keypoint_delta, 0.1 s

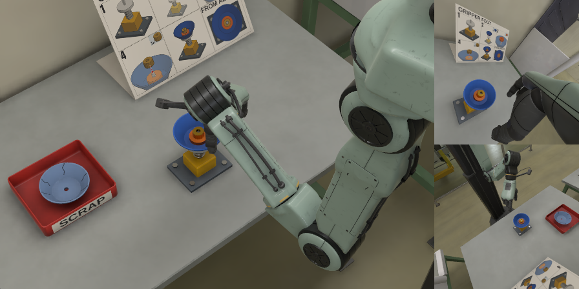R -2 1204 1006, 0 100 0, 33 0 94, 56, tips 20 5 149, 20 108 150, 8 52 89, -13 48 79. Base. Camera 1442, -1 78 62, 100 1 0

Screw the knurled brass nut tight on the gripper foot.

done
